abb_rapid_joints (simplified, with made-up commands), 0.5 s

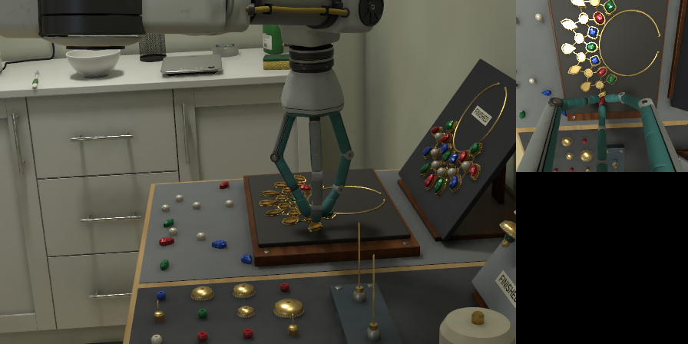R joints 99 30 -102 76 -85 81 -106, 621 -98 52, 0 0 -100, 88 -48 0, 13, tips 0 -12 199, 11 7 199, -12 7 200. Torso joints 293. Base. Camera 569 -1212 489, -2 95 -32, 100 1 -4
MoveAbsJ [98.6,30.5,-101.6,76.5,-84.8,81.2,-105.8], v10, fine, tool0;
g_MoveTo 13.1;
Set_thumb [0.0,-12.0,199.1];
Set_index [11.4,6.6,199.2];
Set_middle [-11.9,6.7,199.6];
Set_torso [292.6];
Set_base [0.0,0.0,0.0];

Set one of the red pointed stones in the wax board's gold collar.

MoveAbsJ [97.3,30.1,-101.9,75.9,-85.5,80.1,-106.9], v30, fine, tool0;
g_MoveTo 10.8;
Set_thumb [0.0,-11.0,199.4];
Set_index [9.5,5.8,199.5];
Set_middle [-11.0,5.7,198.5];
